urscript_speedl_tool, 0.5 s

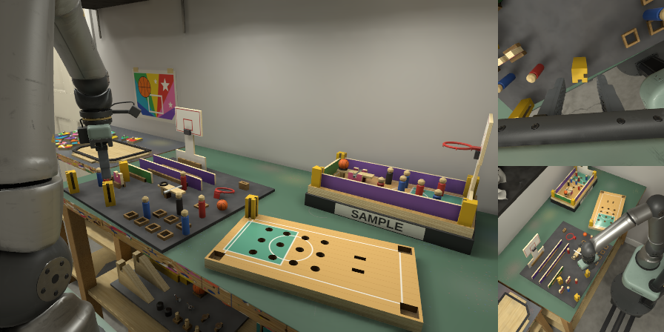R -359 266 718, 0 100 0, 45 0 -89, 42. Base. Camera 1221, 0 33 94, 100 -1 0

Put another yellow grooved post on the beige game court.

speedl(in_tool([-0.003, -0.002, 0.019, 0.00, 0.00, 0.04]), a=5)
rq_move(157)
set_base([0.000, 0.000, 0.000])
